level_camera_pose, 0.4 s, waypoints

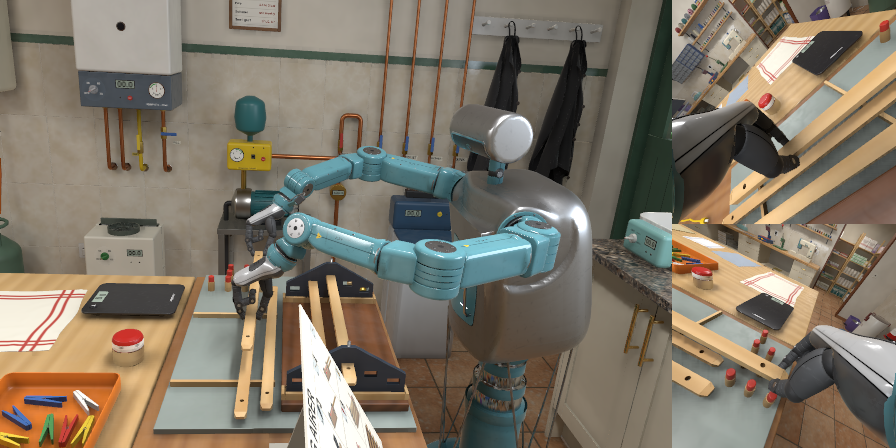R -180 559 1437, 2 94 -34, -100 -1 -8, 7, tips 15 31 124, 15 62 125, 6 44 64. L -149 558 1069, -1 100 0, 100 1 9, 7, tips 15 -31 124, 15 -62 125, 7 -44 64. Base. Camera 1516, 2 31 95, 100 -6 0
R455640609502594466400499492007t500500500i500500500m500500500 L463640517499600500600501509007t500500500i500500500m500500500 B500500500

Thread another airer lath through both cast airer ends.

R462637633502594466400499492000t502519494i504481493m500501499 L470636541500600500600500509000t501487496i502514495m500499499
